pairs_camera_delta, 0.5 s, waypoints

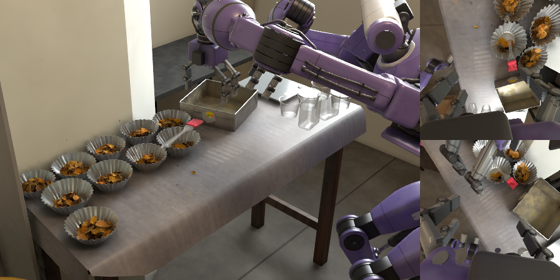R 127 -163 1671, -49 79 38, -5 -46 89, 128. L -5 -133 1663, 0 86 50, -84 -28 47, 128. Camera 930, 0 -86 -51

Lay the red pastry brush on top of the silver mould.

done
